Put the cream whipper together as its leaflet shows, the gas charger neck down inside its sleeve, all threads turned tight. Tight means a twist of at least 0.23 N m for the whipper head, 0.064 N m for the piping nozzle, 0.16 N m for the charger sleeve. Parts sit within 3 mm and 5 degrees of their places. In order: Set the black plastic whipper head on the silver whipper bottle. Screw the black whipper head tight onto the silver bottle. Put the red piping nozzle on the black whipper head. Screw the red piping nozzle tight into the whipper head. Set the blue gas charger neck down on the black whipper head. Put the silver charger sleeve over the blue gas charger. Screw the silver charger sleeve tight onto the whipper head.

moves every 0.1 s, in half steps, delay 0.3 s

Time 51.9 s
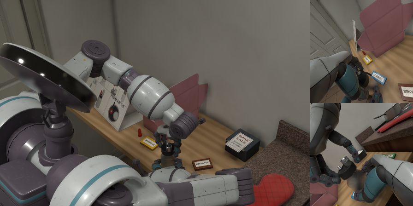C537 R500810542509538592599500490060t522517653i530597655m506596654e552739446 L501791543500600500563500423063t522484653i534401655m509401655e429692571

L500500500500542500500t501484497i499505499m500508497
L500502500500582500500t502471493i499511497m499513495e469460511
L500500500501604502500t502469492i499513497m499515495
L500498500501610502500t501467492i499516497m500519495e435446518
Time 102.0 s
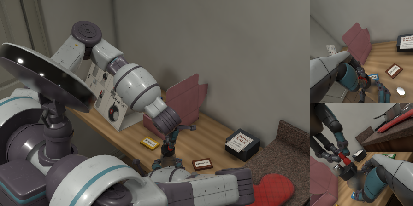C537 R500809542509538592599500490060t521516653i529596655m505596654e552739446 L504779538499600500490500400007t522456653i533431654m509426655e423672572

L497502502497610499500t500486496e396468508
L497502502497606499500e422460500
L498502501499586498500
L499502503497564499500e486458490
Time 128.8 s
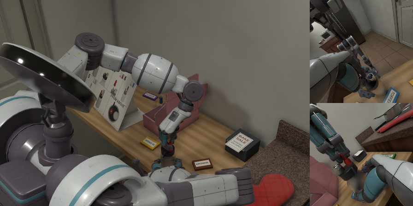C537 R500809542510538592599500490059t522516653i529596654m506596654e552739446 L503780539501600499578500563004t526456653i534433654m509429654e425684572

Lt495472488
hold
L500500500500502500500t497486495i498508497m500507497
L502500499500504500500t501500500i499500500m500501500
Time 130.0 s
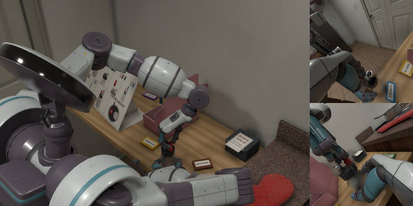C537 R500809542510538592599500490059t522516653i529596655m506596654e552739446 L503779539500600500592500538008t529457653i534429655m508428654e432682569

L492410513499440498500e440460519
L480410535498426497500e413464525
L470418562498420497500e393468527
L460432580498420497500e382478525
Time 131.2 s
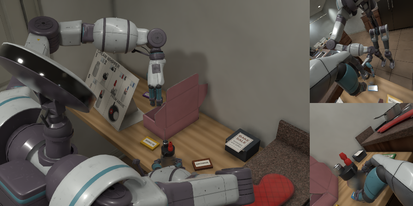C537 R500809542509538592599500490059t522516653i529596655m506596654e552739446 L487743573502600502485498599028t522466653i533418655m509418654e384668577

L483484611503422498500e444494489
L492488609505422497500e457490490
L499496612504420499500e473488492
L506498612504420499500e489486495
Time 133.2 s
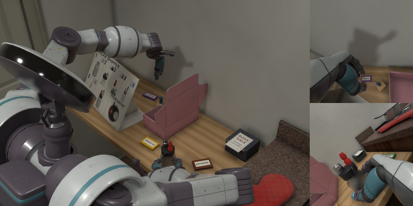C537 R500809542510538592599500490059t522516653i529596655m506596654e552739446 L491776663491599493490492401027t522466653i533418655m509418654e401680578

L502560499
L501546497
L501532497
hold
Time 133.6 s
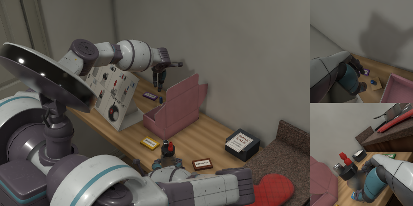C537 R501809542509538592599500490059t522516653i529596655m506596654e552739446 L491795663492599491518493402027t522466653i533418655m509418654e416692575

hold
hold
hold
L509514499
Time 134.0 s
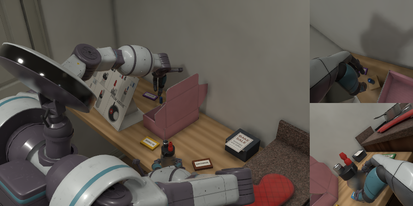C537 R500809542509538592599500490059t522516653i529596655m506596654e552739446 L492800663491599492518493402027t522466653i533418655m509418654e418697574

L516528499
L516540499
L510540500e527526489
L504536499
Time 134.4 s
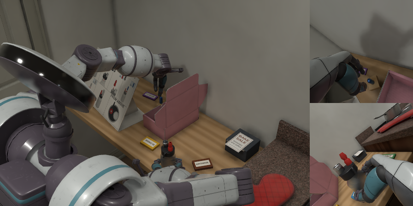C537 R500809541510538592599500490059t522516653i529596655m506596654e552739446 L492802663491599492518493402027t522466653i533418655m509418654e419698574

L502530499
L498524501
L500518500
L502512499
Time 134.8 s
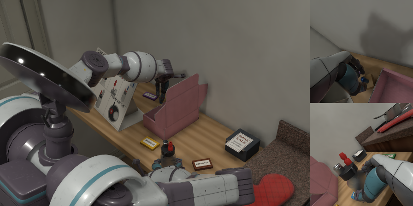C537 R500809542509538592599500490059t522516653i529596655m506596654e552739446 L494810663491599491518493402027t522466653i533418655m509418654e425704571

hold
L500500500
hold
Lt500499500i500501500m500501500
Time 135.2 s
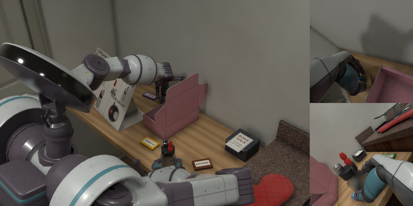C537 R500809542510538592599500490059t522516653i529596655m506596654e552739446 L494813663491599492518493402027t522466653i533418655m509418654e426707570

Lt500495500i500505500m500504500
Lm500504500
Li500505500m500504500
Lt499497500i500505500m500504500
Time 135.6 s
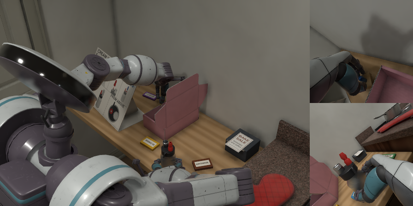C537 R500809542510538592599500490059t522516653i529596655m506596654e552739446 L494813663491599492518493402026t522465653i533419655m509419654e426707570

Lt499497500i500505500m500504500
Lt500496500i500505500m500504500
Lt500496500i500505500m500504500
Lt500501500i500501500m500505500
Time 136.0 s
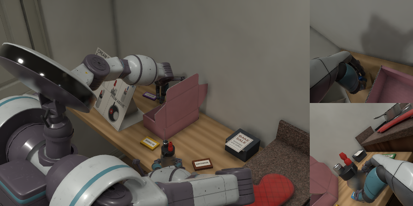C537 R500809542509538592599500490059t522516653i529596655m506596654e552739446 L494813663491599492518493402015t521460653i534426655m509424654e426707570

Lt500498499i500502499m500500499
Lt501494498i499503499m500501499
Lt501491498
L500498500t501493498
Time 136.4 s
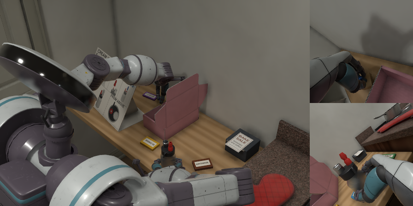C537 R500809542509538592599500490059t522516653i529596655m506596654e552739446 L494813663491599492518493402011t521460654i534429655m509429655e426707570

Rt502535493 L500492500i499504499m500503499
L500488500
L500480500
L499480498t500494499
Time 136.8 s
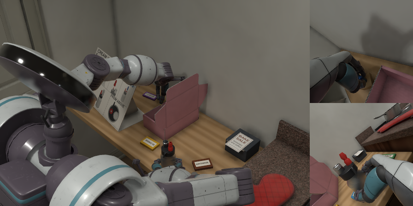C537 R500809542509538592599500490059t522516653i529596655m506596654e552739446 L494813663491599492518493402009t522457653i534429655m509427654e426707570

L500484500
L500494500
Lt500493498
hold
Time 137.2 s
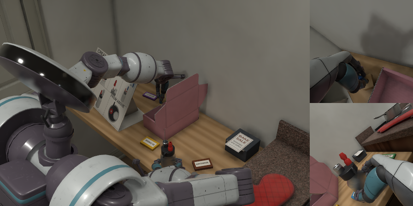C537 R500809542509538592599500490059t521516653i529596655m506596654e552739446 L494809663491599492518494402009t522458653i533429655m509428654e424705571

L498496501i500504498m499503498
L498482501m499504498
L500464500
L502440499e485454510
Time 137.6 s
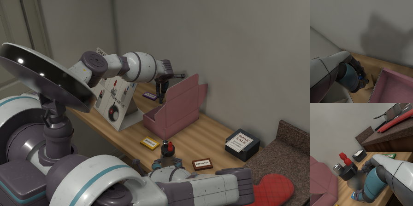C537 R500809542509538592599500490059t521516653i529596655m506596654e552739446 L494809663491599492518493402009t521457653i533429655m509427654e424704571

L501426497500502500500e479444512
L499404498498508501500t501493498e466434514
L496394498498514501500t501492498i499504499e457430515
L498386494498518501500e450426512
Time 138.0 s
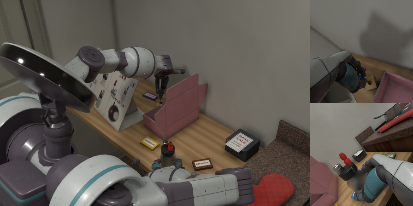C537 R500809542509538592599500490059t521516653i529596655m506596654e552739446 L494800663491599492518494402008t521457653i534430654m508428654e422699573

L497388488498518501500e445428508
L491394472497518499500e435430508
L486400454497516499500e427430506
L479408437500516500500e417434503
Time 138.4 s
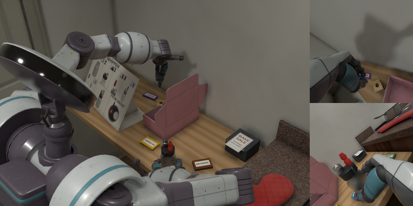C537 R500809542509538592599500490059t521516653i529596655m506596654e552739446 L494778662490599493507494400008t521457653i534430654m508428654e413685576

L476422422498518501500e415440500
L472436413497518499500
L471448404496518501500
L469458400497518502500e418470493
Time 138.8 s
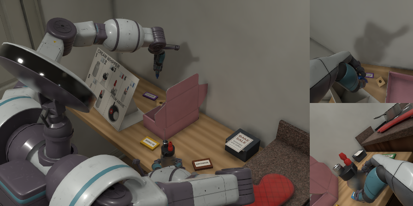C537 R500809542509538592599500490059t521516653i529596655m506596654e552739446 L491758652489599495495495400008t521457653i534430654m508428654e398670577

L469464398498516501500e426472490
L471472394497516499500e430480490
L475474392496518501500e436482488
L478480389497518502500
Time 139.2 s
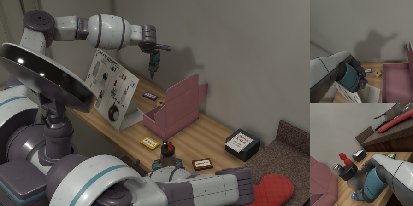C537 R500809542509538592599500490059t521516653i530596655m506596654e552739446 L485747632489599497482495402008t521457653i534430654m508428654e380662576

L484482388497516502500
L493488386497516502500
L501492388497518502500e484488494
L513496387497518502500e505484497
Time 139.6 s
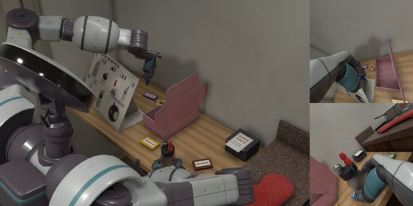C537 R500809541509538592599500490059t521516653i529596655m506596654e552739446 L479742610489599498470495405008t521457653i534430654m508428654e366658574

L522500386498518501500e519484499
L533506388498518501500e536486502
L541510393497518499500e548486503
L548518397497516499500e564488505
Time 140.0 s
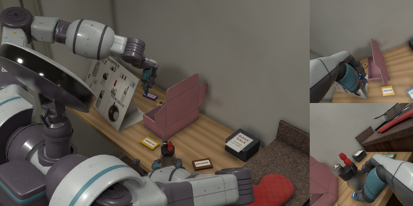C537 R500809542509538592599500490059t521516653i529596655m506596654e552739446 L480740586488599499458494409008t521457653i534430654m508428654e362656572

L551526400498516501500e578492505
L553532404498518501500e578494505
L549546409498518501500e581504505
Rt504535493 L538564428497518499500e569520506
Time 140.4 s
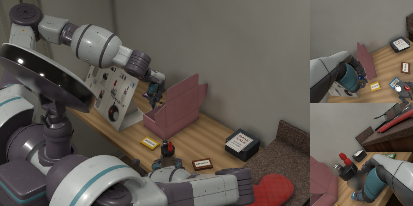C537 R500809541510538592599500490059t521516653i529596655m506596654e552739446 L488743564488599501447494415008t521457653i534430654m508428654e372653573

L525578451499516498500e552534508
L513578477499510498500e533538509
L503568493
L498554501
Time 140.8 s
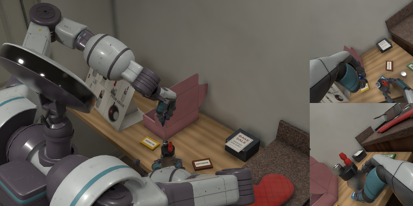C537 R501809541509538592599500490059t521516653i529596655m506596654e552739446 L497753547487599501437493423008t521457653i534430654m508428654e389654574

L498538501
L500522500
hold
hold
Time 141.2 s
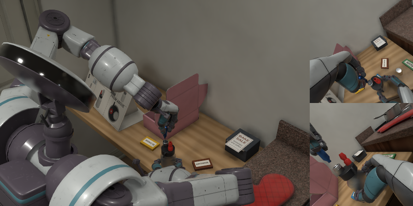C537 R500809542510538592599500490059t521516653i529596655m506596654e552739446 L498766546488599501435493425008t521457653i534430654m508428654e394661576

hold
L497502495505500497500
L494502492509500492500
L495504489509500489500e501506502
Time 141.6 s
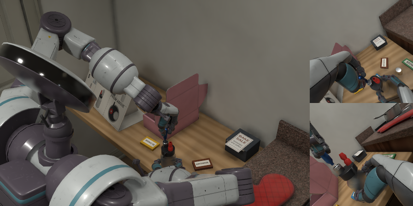C537 R500809541510538592599500490059t521516653i529596655m506596654e552739446 L498768546488599501435493424008t521457653i534430654m508428654e395663576

L496504491509502489500
L495512493
L499516498503500498500
L501522502
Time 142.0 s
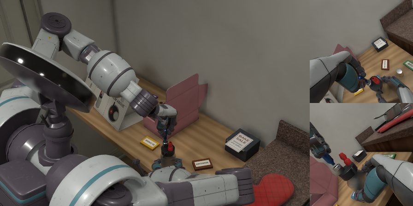C537 R500809541509538592599500490059t521516653i530596655m506596654e552739446 L498769544494600507435501424008t521457653i534430654m508428654e395664576

L501524502
L500524500
L500518500
L500514500
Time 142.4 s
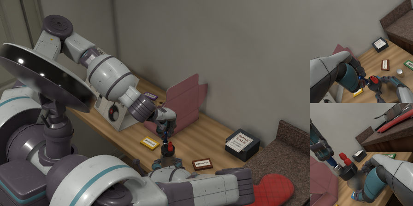C537 R500809542509538592599500490059t521516653i529596655m506596654e552739446 L498772544496600509434504425008t521457653i534430654m508428654e396667577

L500512500e506502498
hold
hold
L497502499
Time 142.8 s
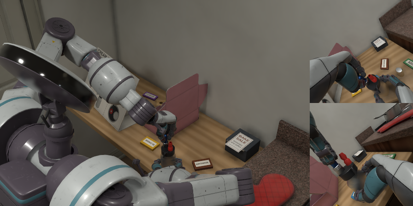C537 R500809541509538592599500490059t521516653i529596655m506596654e552739446 L498776544496600509434504425007t521457653i534430654m508428654e396670577

hold
Lt500495499i499503499m500503499
L500502500500502500500t500498500i500501500m500501500
Lt500501500i500499500m500499500
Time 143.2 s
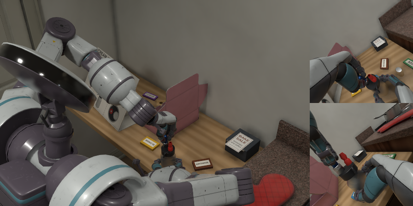C537 R500809542510538592599500490059t521516653i529596655m506596654e552739446 L498776544496600509434504425007t521457653i534430654m508428654e397670577

hold
Li500499500m500499500
Lt500501500i500499500m500499500
L500496500t500503500i500497500m500497500
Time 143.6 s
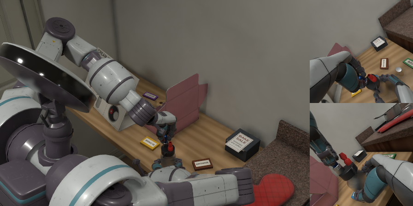C537 R500809542510538592599500490059t521516653i530596655m506596654e552739446 L498777544496600509434504425010t521458653i534429655m508427654e397670577

L500478500t500508500i500490500m500492500
L502456499500502500500i500490500m500492500
L510434493498522501500m500495500e469456494
L523428484498548501500e458446492
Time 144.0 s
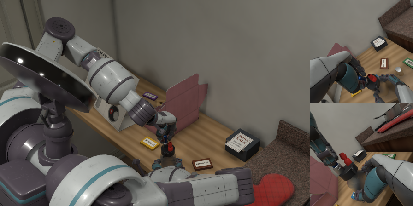C537 R500809542510538592599500490059t521516653i530596655m506596654e552739446 L498776544496600509434504425015t521460653i534427655m508424654e397670577

L546440471497572499500m501500500e463452491
L567462459496586501500e492462491
L579482456494592502500e524460489
L579496456494590502500e553450481
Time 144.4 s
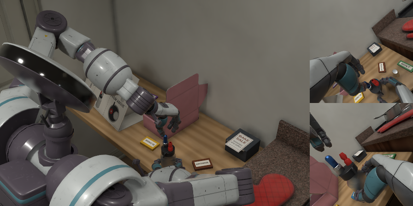C537 R500809541509538592599500490059t522516653i530596655m506596654e552739446 L501763542497600509419503442028t521466653i534418655m508418654e391662576

L564500466494570499500e554452480
L543500478496546498500e545458481
L525510483497532499500e544466482
L523508487497530499500e547460477
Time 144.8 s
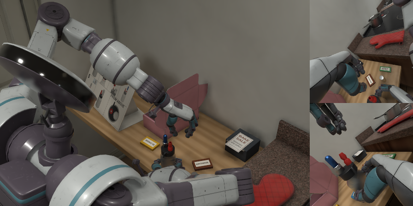C537 R500809542510538592599500490059t522516653i529596655m506596654e552739446 L516760533501600507400501501028t521466653i534418655m509418654e396653573

L524508486497530499500
L527508486498528501500e550474478
L527514486498530501500e527524504
L523522487498534501500e504586531
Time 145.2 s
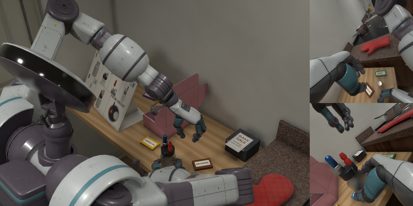C537 R500809542510538592599500490059t521516653i530596655m506596654e552739446 L522762529503600505403502525028t521467653i534418655m509418654e406644569

L518530490498536501500
L516532492498538501500
L519530489498538501500
L520540486499544503500
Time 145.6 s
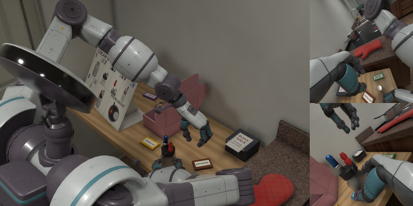C537 R501809541509538592599500490059t522516653i529596655m506596654e552739446 L528765526503600504411501546028t521467653i534418655m509418654e412648569

L517558489498558504500e532620507
L510574493498570504500e547622497
L506584498498580504500e562614484
L504590499499586503500e579600470
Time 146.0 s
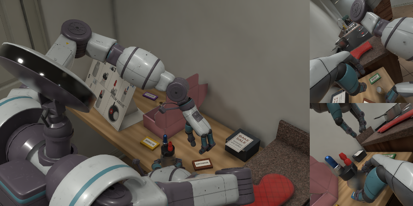C537 R500809541510538592599500490059t521516653i529596655m506596654e552739446 L531772524503600502429501571028t521467653i534418655m509418654e414671574

L503586498501582504500e585578464
L502572496502570503500e581556462
L502556499502554503500e566536465
L501540502504540502500
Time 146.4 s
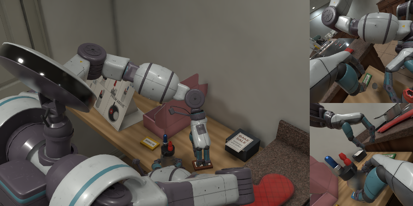C537 R500810542510539592599500490059t521516653i529596655m506596654e552739446 L532790524502600499479502598029t521467653i534418655m509418654e425695572

L498524501504524502500
hold
hold
hold
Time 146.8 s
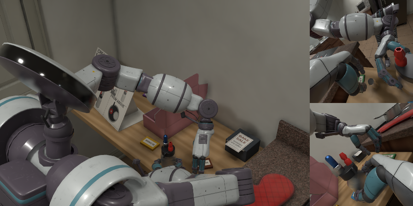C537 R501809542510538592599500490059t521516653i529596655m506596654e552739446 L533801523501600498515501599029t521467653i534418655m509418654e438705565

L500500500501502502500t500502500i499498500m500498500
L500502500t500505500i499495500m500495500
L491512504t500508500i500492500m500492500
L480524506502498499500m500493500
